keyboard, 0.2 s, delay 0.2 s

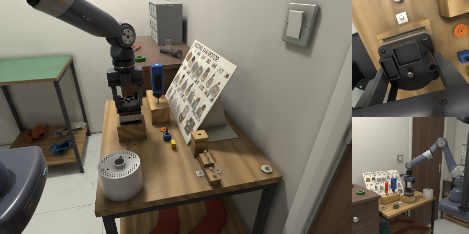R -165 340 692, 0 100 0, 98 0 22, 68. Base. Camera 468, -1 50 87, 100 1 0

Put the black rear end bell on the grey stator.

> f1 x11
